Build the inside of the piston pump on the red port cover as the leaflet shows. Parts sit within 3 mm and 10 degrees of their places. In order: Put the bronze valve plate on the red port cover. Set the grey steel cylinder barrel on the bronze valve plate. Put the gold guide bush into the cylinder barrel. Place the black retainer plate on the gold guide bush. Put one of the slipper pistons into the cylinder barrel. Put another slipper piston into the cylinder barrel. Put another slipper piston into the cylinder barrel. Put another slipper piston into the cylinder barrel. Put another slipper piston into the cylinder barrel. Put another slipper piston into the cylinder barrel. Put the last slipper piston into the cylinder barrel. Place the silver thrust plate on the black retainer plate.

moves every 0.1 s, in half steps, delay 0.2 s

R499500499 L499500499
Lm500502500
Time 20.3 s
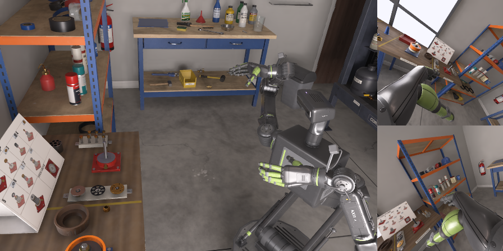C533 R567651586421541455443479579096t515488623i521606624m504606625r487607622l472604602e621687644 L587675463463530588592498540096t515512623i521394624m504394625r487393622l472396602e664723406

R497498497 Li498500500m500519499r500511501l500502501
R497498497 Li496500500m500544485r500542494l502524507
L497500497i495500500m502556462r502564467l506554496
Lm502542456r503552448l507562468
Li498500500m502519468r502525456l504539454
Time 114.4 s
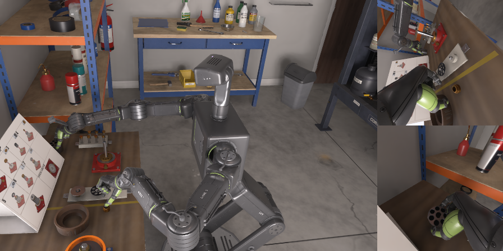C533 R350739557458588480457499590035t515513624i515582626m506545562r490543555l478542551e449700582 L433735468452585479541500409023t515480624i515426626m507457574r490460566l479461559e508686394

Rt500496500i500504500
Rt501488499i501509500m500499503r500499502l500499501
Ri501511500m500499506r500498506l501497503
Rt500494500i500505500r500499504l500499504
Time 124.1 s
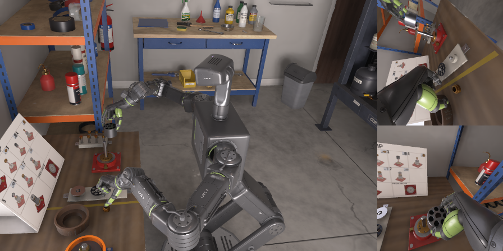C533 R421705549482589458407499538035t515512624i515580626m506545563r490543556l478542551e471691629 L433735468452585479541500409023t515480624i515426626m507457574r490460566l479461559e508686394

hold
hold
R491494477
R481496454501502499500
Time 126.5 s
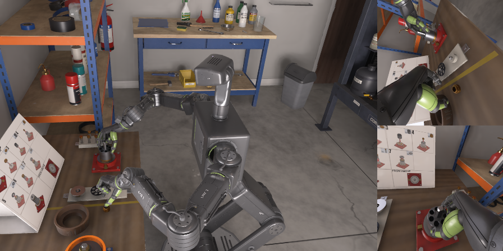C533 R416729538482589458408500539035t515511625i513580625m506545563r490543556l478542551e467703622 L433735468452585479541500409023t515480624i515426626m507457574r490460566l479461559e508686394

Rt503531493i505469492
hold
R503502500t502524496i504477495 L503502500
Rt500508499i500492499 L503520503
Rt500499500i499501500 L503538503
Rt500497500i499503500 L503546503
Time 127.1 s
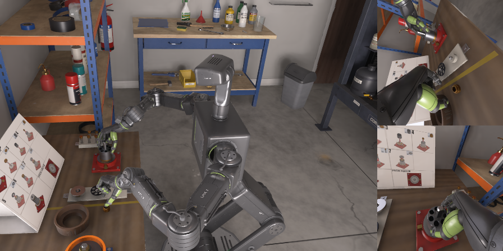C533 R417729538482589458408500539036t516511625i514580625m506545563r490543556l478542551e467703622 L433736468452585479541500409023t515480624i515426626m507457574r490460566l479461559e508687395

Rt500495500i500504500 L503542503500502500500
Rt500491500i501510500m500499505r500498504l500498504 L503530503
Rt499494500i501508500m500498507l500499503 L503518500
Rt499498500i501504500m500498508r500498507l501498506 L503508500
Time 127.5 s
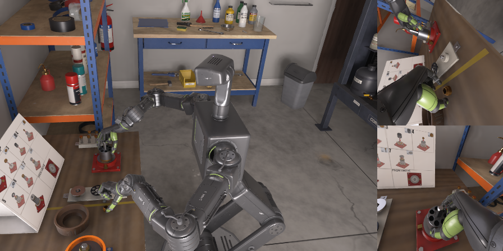C533 R417730538483589458408500539042t516507624i513584625m506545563r490543556l478542551e467703622 L433746469452585479540500408023t515480624i515426626m507457574r490460566l479461559e508692395

Rt500501500m500500506r500500504l500499503 L503504500
Rm500501504r500500504l500500503
Rt500501500r500500502l500500502
Rr500500502 Li500499500
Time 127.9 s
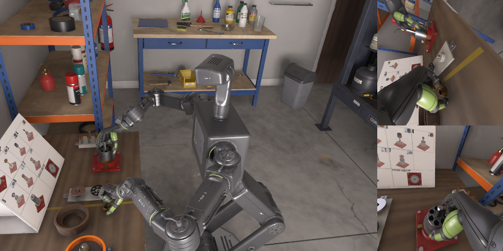C533 R417730538483589458408500539048t515503625i515590625m506543572r490541563l478540556e467703622 L433747469452585479540500408023t515480624i515426625m507457574r490460566l479461559e508693395

Rm500500501r500500502
Rl501500501
Rr500499501 Lt501501500
R501498501r500499501 Li501499500
Rl500499501
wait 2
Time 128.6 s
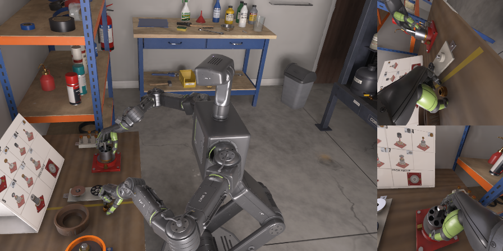C533 R417730538483589458408500539048t515504624i515590625m506544574r490540566l479539560e467703622 L433747469452585479540500408024t515480625i515426625m507457574r490460566l479461559e508693395

Lt502501501
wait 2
L503504500
L503506500t501494500i500504501
Lt501487500i500511501
Li500512500
L500506497500498497500t501495499i501506499
Lt502491498i502511497m500500498r500500498l500500499
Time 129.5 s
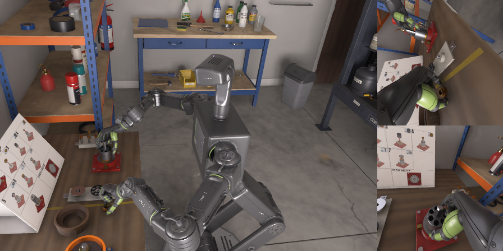C533 R417730538482589458408500539048t515504624i515590625m506544574r490540566l479539560e467703622 L433747469452585480540501408016t514474625i514429627m507457574r490460566l479461559e508693395

Lt502487496i502515496m500500497r500500497l501500497
L503506497499500499500t502486497
Lm500500497r500500497
Lt502488497m500500497r500500497l500500498
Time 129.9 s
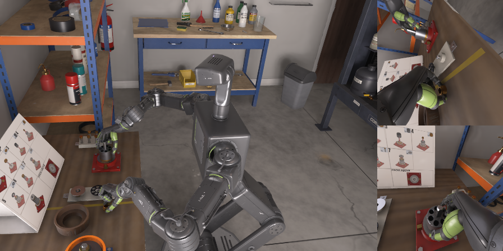C533 R417730538483589458408500539048t515504624i515590625m506544574r490540566l479539560e467703622 L433747469452585479540501409010t514470624i515433626m507457572r490460564l479461558e507693395

Lm500500497l500500498
Lm500500497r500500497l500500498
R500494500 Lm500500497r500500497l500499498
R500472500
R501444499 Lm500500497r500499497l500499498
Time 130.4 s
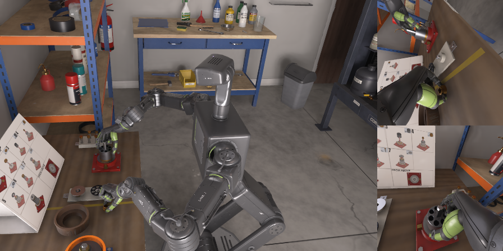C533 R417730538483589458408500539048t515504624i515590625m506544574r490540566l479539560e467703622 L433747469452585479540501409009t514469624i515433626m507457568r490460560l479461554e507693395

R501422499
R499416501503496500500t500505500i500493500e484458490
R489442509510486501500t500511500i500487500e494464503 Lm500499498r499499499l500499499
R479474516516476504500t500511500i500488500
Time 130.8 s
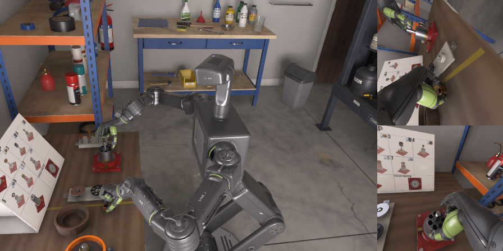C533 R416717538483589459408500538047t515504624i515590625m506544574r490540566l479539560e464696620 L433747469452585479540501409009t514469624i515433626m507457565r490459557l479459552e507693395

R475496520518470504500t500510500i500488500
R475502520518470504500t500509500i500488500 Lm500499499r500498499
R476504519518470504500t500509500i500495500
R476504519518470504500t500509500i500495500 L504504496
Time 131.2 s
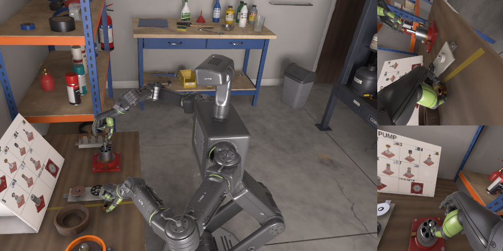C533 R412712542487593467402494520028t515516625i515575625m506544574r490540566l479539560e466693623 L433747469452585479540501408010t514469624i515433626m507456563r490459557l478458551e507693395

R475504517518470504500t501506499i501491499m500500499r500500499l500500499 L503490497
R475506517518470504500t500503500i500497500m499500500r500501500l501500500 L503474500
R478504517520470505500t501509498i501491498m500500499r500500499l500500499 L499450516t501490497i502512497e485474507
R479504519520470505500t500500501i500503500m500500501r500500501l500500501 L495436534t500494498i501508498m500500501e469468517
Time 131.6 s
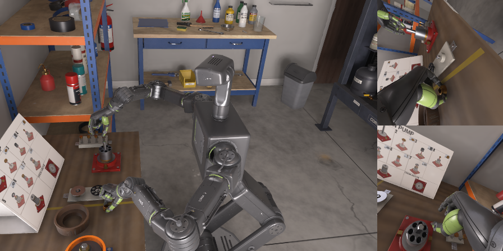C533 R406714546491597478401490496013t515526624i515565625m506543574r490540566l478539559e468692625 L433746469453586479541500409010t515469624i515433626m507455562r490457556l478458551e507692395

R478504520518470504500t500499500 L490436560t500495499i501507499m500501502r500500501l501500501e448472533
R478506520518470504500e500496500 L484442582m500501503r500501502e431474548
R476506519518470504500e497500497 L481444591t501493499r500501503l501501502e426474559
R478504517517470505500r500500499 L481444591t501493498m500500502e430474566
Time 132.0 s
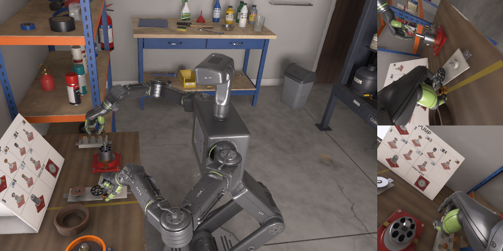C533 R400715551491599490405489472012t515527624i516566625m506543574r490540567l478539560e468691625 L431734479453586479540500409011t515471625i515434626m507455564r490457556l478458552e497685402

R478502517517470505500 L483444589e436468569
R479504519518470504500 L486444589501500501500
R478502517518470504500 L484444591
R479506516518470504500 L483454592
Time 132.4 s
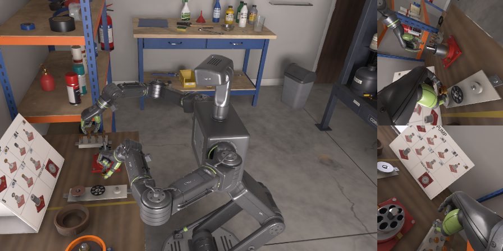C533 R394717555489599501414491449014t515526624i516567625m506544575r490540566l478539560e467691624 L427722499453586478541499409011t515471624i515433626m507456566r490458559l479459553e482679417

R479506516518468507500 L480464595
R479508516517468508500e496492496 L480474598
R480512517516470510500e497496497 L483486598
R480516520514470511500 L483494592t500492498i501509498
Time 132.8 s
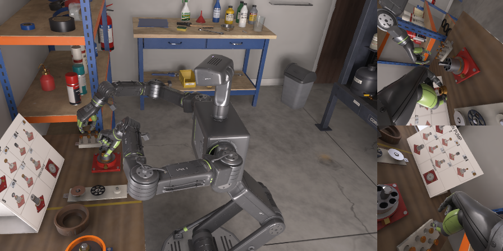C533 R389719560483598512429496430014t515526624i516567625m506544575r490540566l478539560e466690623 L422713520453586479541499409011t515471624i515433626m507456566r490458559l479459553e472674437

R482520519513468513500 L485500572t501490498i502510497m499500499r500500499l500500499
R482522519512468514500 L492500548t501489497i502511497m500500498r500499498l500499498
R482520516510470515500 L497498523t501490498i501509498m500499498
R483520514509472514500 L501498504t501493499i500506499m500500499
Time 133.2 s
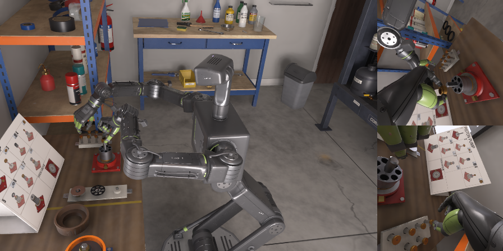C533 R383723565471594516448499415014t515526624i516567625m506544575r490540566l478539560e466692623 L418713539453586478541499409010t515471624i515434626m506456565r490458559l479459553e468673453

R487516513506478511500 Lm500500501r500500501l500501501
R493510510503484508500 Lm500501502
R497504506 Li501507498r500501502l500501502
R500500500501498501500
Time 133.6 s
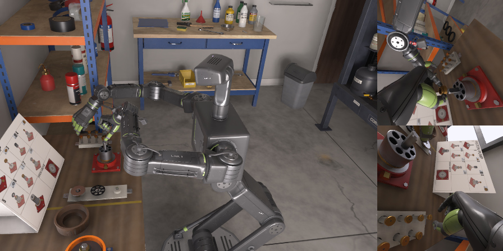C533 R379727568459590515465499406014t515526624i516567625m506544575r490540566l478539560e467694624 L418713541453585479541500409011t515470625i515433626m507456565r490458558l478459552e468674454

hold
R503496497
hold
hold
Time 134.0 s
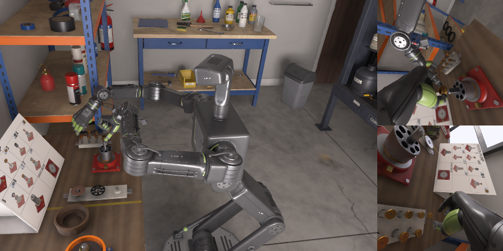C533 R378728568458590514467500406014t515526624i516567625m506544575r490540566l478539560e467695624 L418713541452585479541500409010t515471625i515434626m507456566r490458559l478460554e468674454

R504496499
R506496497
hold
hold
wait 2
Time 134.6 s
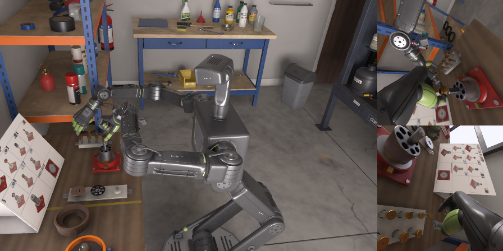C533 R379728568458590514467500406014t515526624i516567625m506544575r490540566l478539560e468695624 L418713541452585479541500409010t515471625i515434626m507456566r490458559l478460554e468674454

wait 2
L503508494499500501500e500498500
L501516493497500503500
L503514494
L503514497
L503516497
L503520497
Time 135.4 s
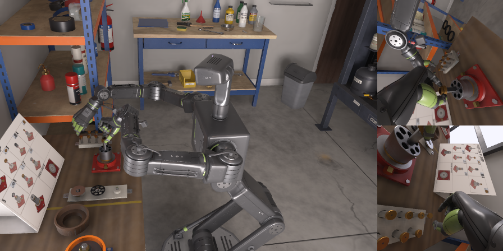C533 R379728568458590514467500406014t515526624i516567625m506544575r490540566l478539560e468694624 L418716540452585478541499409010t515471625i515434626m507456566r490458559l478460554e468675454

L501526499
L501530499
L501526499
L503516497
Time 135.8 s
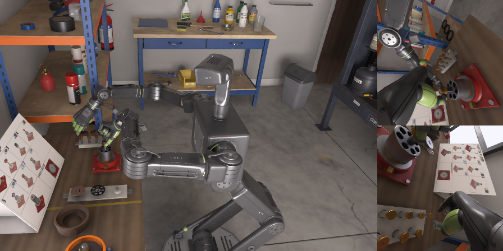C533 R379728568458590514467500406014t515526624i516567625m506544575r490540566l478539560e468694624 L417722540452585478541499409011t515471625i515434626m507456566r490458559l478460554e468678454

L504508499
L501504499
hold
hold
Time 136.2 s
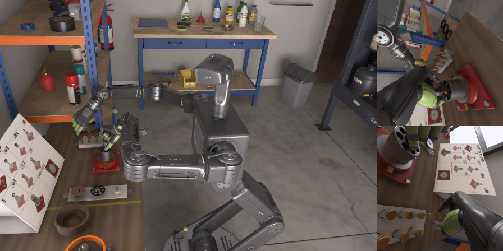C533 R379728568458590514467500406014t515526624i516567625m506544575r490540566l478539560e468694624 L418725540452585478540499409011t515471625i515434626m507456566r490458559l478460554e467680454

hold
Lt500496499i501503500
Lt500501500i500501500
Lt500502500i500498500
Lt500504500i500496500
Lt500509500i500492500m500500502r500500502l500500501
Li500495500m500500505r500501504l500501503
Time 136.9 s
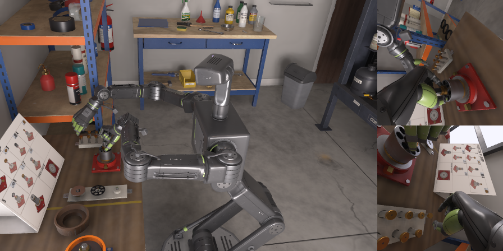C533 R379728568458590514467500406014t515526624i516567625m506544575r490540566l478539560e468694624 L417726540452585478541499409014t515473625i515432626m507456566r490458559l478460554e467680454

L504498499t500504499m500500506r500501505l501501504
Lm499500505r500501504l501501504
Lm499500504
Lr500500502l500500502
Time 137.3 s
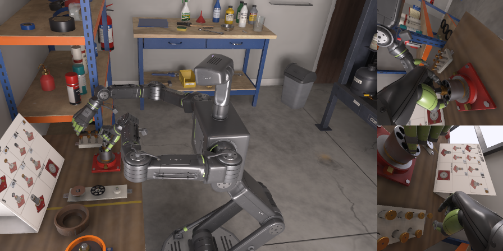C533 R379728568458590514467500406014t515526624i516567625m506544575r490540566l478539560e468694624 L418726540452585478541499409023t515480624i515427626m507456572r490460564l479461558e467680454

L501484499i500500499m500500502
L501458499
L503444486t500512501i500489500
L504446465500496500500t500516500i500484500e508468472
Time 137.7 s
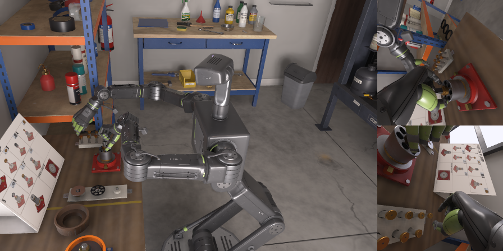C533 R379728568458590514467500406014t515526624i516567625m506544575r490540566l478539560e468694624 L417722540452585478541499409022t515479624i515427625m506457574r490460566l479461560e468678454

L503466439501494499500e511480455
L503500417503492497500e516500432
L504526404503490497500i500498500
L504534401501490499500
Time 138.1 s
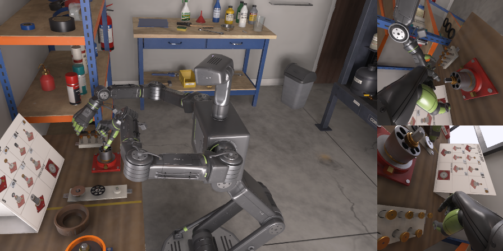C533 R379728568458590514467500406014t515526624i516567625m506544575r490540566l478539560e468695624 L418715528453585477544500410045t515494624i515411625m506457574r490460566l479461560e470674443

L504534404500490497500
L504540407500490497500
L503544411501490499500
L503550417501492499500e536528440
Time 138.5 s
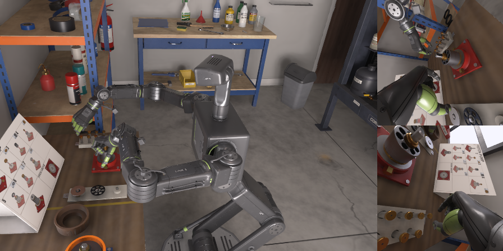C533 R379727568458590514467500406014t515526624i516567625m506544575r490540566l478539560e468695624 L418724506456586474551500414046t515495624i515411625m506457574r490460566l479461560e477680426

L505548432500494497500e529520456
L502538452500494497500
L502526472
R501496499
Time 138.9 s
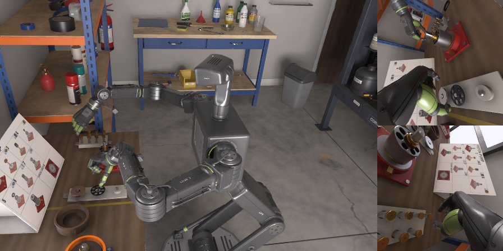C533 R379728568458590514467500406014t515526624i516567625m506544575r490540566l478539560e468695624 L419734491460587473556500417046t515495624i515411625m506457574r490460566l479461560e483685415

hold
hold
hold
hold
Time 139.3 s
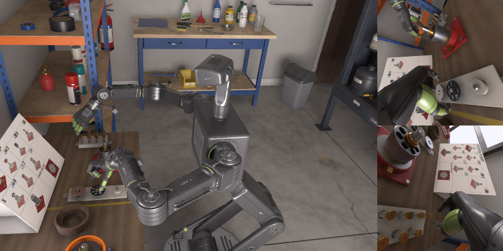C533 R379728568458590514467500406014t515526624i516567625m506544575r490540566l478539560e468695624 L419736490460587472556499417046t515495624i515411625m506457574r490460566l479461560e484686415

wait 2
L504516499500500503500
L504534499
L504536499501500501500
L503528500503500503500
L504518499
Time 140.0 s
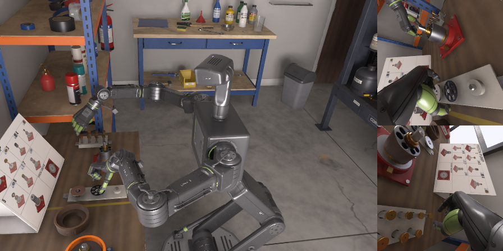C533 R379728568458590514467500406014t515526624i516567625m506544575r490540566l478539560e467695624 L419740490459587472556500417046t515495624i515411625m506457574r490460566l479461560e484690414

L504510499
L501504499
L501504499
hold
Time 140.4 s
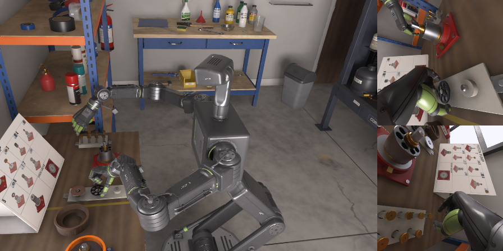C533 R379728568458590514467500406014t515526624i516567625m506544575r490540566l478539560e467695624 L419744490458587473556502417046t515495624i515411625m506457574r490460566l479461560e485692414

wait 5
L503496500
Lt500493500i500507500
L503496500501500499500t500497500i500503500
Lt500493500i500507500m500500499r500500499l500500499
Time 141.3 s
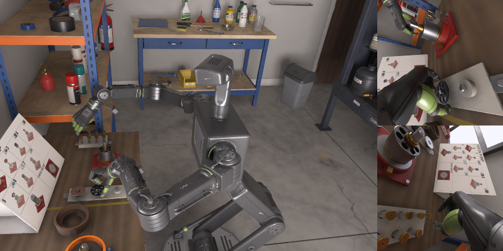C533 R379728568458590514467500406014t515526624i516567625m506544575r490540566l478539560e467695624 L419745490458587473556502417046t515495624i515411625m506457574r490460566l479461560e485693414

Lt500495500i500505500m500499500r499500500l501500500
Li500505500m500499500
Lt500499500i500502500
Lt500495500i500506500m500501499r500500499l500500499
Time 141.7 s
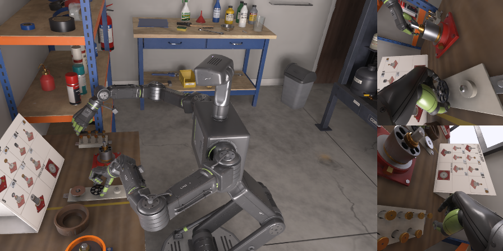C533 R379728568458590514467500406014t515526624i516567625m506544575r490540566l478539560e467695624 L419745491459587474556502417038t515490624i515418625m506456574r490460566l479461559e485693414

Lt501490500i501510500m500500497r500500497l500500497
Lt501488499i501512499
Lt501487499i501512499m500500497r500500497
Lm500500497r500500497l501499498
Lm500500497l501499498
Lm500500497r500500497l501499498
L503496497m500500497r500499497l500500498
L503484497
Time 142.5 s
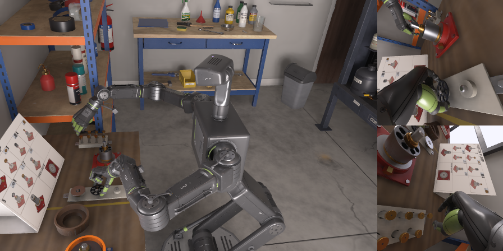C533 R379728568458590514467500406014t515526624i516567625m506544575r490540566l478539560e467695624 L419745491459587474556502417036t515488624i515419625m506456569r490460561l479460555e485693414

L503468500m500500497r500499497l500500498
L501452504
L502440513500502500500m500500497r500499498l500499498e490464510
L502432533500508500500e482456519
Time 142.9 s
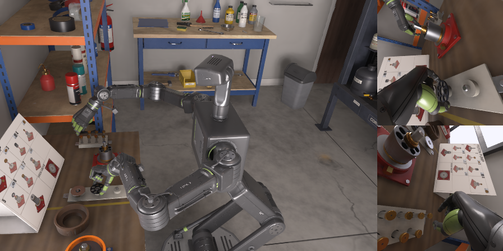C533 R379728568458590514467500406014t515526624i516567625m506544575r490540566l478539560e467695624 L419740491459587474556502417036t515489624i515419625m506456565r490459558l478460553e485689414

Re497500497 L501428554500514500500e476456533
L499430564500516500500m500499499r500499499l500499499e474462539
L500430566500518500500e474462544
L501434571500518500500e474464550
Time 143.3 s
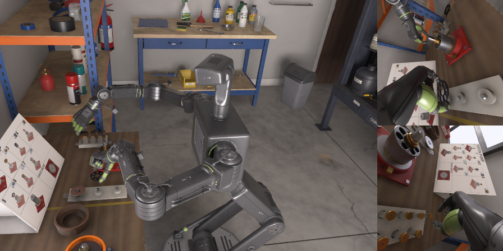C533 R379728568458590514467500406014t515526624i516567625m506544575r490540566l478539560e468694624 L419726500457587477550501413036t515489624i515419625m506456563r490458556l478459551e480680420

L501444576500518500500e473472557
L500458583500516500500e473478563
L498472588501516501500e471486573
L498486588501516501500e476494571
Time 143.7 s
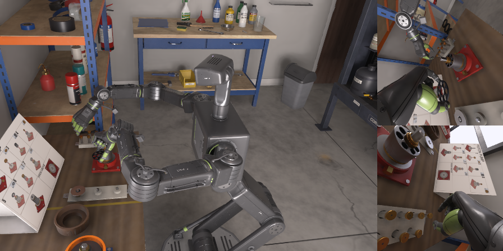C533 R379728568458590514467500406014t515526624i516567625m506544575r490540566l478539560e468694624 L418713516454587482537501407036t515488624i515419625m506455562r490457556l478458551e474673433

L500494581500514500500
L501500562500510500500
L502500544501508501500
L503498520
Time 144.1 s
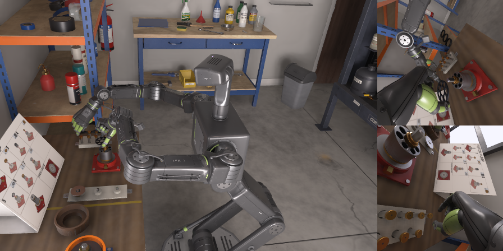C533 R379728568458590514467500406014t515526624i516567625m506544575r490540566l478539560e467695624 L417711536453587487527500404036t515488624i515419625m506455562r490457556l478458551e469672447

hold
hold
L501498499
hold
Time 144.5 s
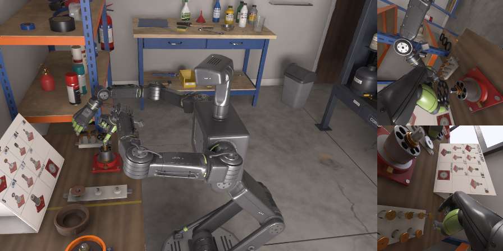C533 R379728568458590514467500406014t515526624i516567625m506544575r490540566l478539560e467695624 L418711540452587489525501403036t515488624i515419625m506455562r490457556l478458551e469673449

hold
hold
hold
hold
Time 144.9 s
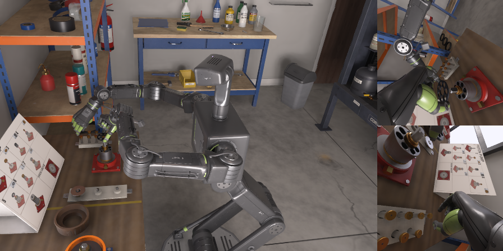C533 R379728568458590514467500406014t515526624i516567625m506544575r490540566l478539560e467695624 L417711540452587489525501403036t515488624i515419625m506455562r490457556l478458551e469673450

L503498497
hold
L503498497
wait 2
L506516497500504503500
L506534497500508503500
L503538497500506503500
L503534497
